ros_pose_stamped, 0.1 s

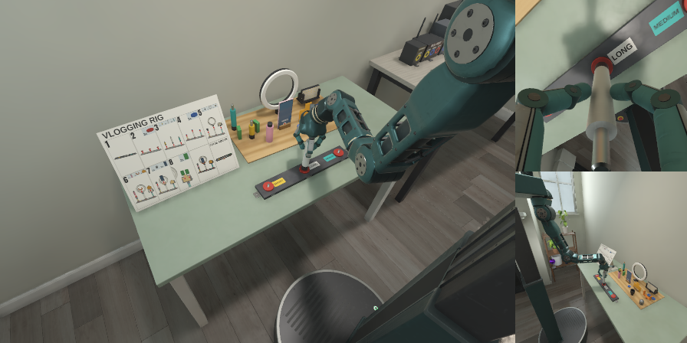R 437 -219 131, 1 0 -100, -99 -13 -1, 28, tips 0 -21 151, 18 10 150, -22 12 152. Base. Camera 61 434 846, 46 -47 -76, -72 -70 0
pose: {position: {x: 0.4366, y: -0.2191, z: 0.1308}, orientation: {x: -0.753, y: 0.658, z: -0.002, w: 0.003}}
gripper: {position: 0.0278}
thumb: {thumb_x: 0.0000, thumb_y: -0.0214, thumb_z: 0.1507}
index: {index_x: 0.0175, index_y: 0.0101, index_z: 0.1500}
middle: {middle_x: -0.0216, middle_y: 0.0125, middle_z: 0.1516}
base: {forward: 0.0000, left: 0.0000, turn_left: 0.000}

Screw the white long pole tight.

pose: {position: {x: 0.4367, y: -0.2193, z: 0.1449}, orientation: {x: -0.753, y: 0.658, z: -0.002, w: 0.002}}
gripper: {position: 0.0271}
index: {index_x: 0.0162, index_y: 0.0094, index_z: 0.1494}
middle: {middle_x: -0.0221, middle_y: 0.0126, middle_z: 0.1513}
base: {forward: -0.0001, left: 0.0000, turn_left: 0.000}
